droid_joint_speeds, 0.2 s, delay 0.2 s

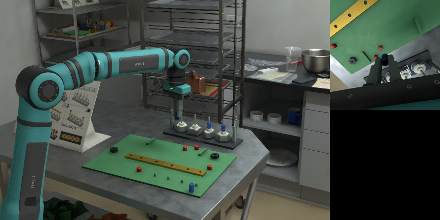R joints -6 10 86 0 85 -2, 753 76 166, -1 0 -100, -15 99 0, 15. Camera -188 -1311 799, 50 79 -35, 84 -55 -3

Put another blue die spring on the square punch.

[-0.10, 0.40, -0.55, 0.00, 0.15, 0.10, 1.00]
